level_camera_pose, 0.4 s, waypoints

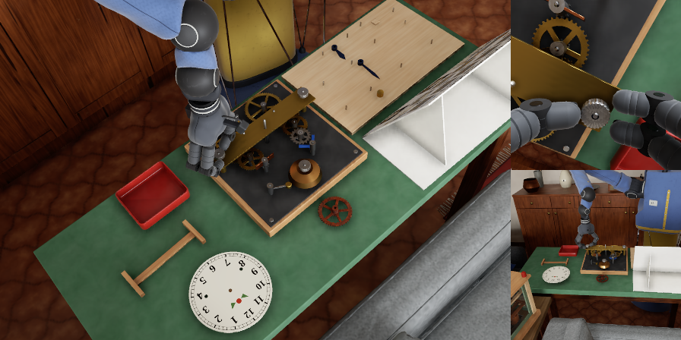R -179 1016 686, 0 100 1, -45 0 -89, 26, tips 0 -25 159, 15 24 160, -15 24 160. Camera 1929, -8 84 53, 100 10 0
R455754421500600501455500411026t500500500i500500500m500500500

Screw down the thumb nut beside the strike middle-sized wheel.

R455754421500600501451501413017t500502499i500492500m500492500
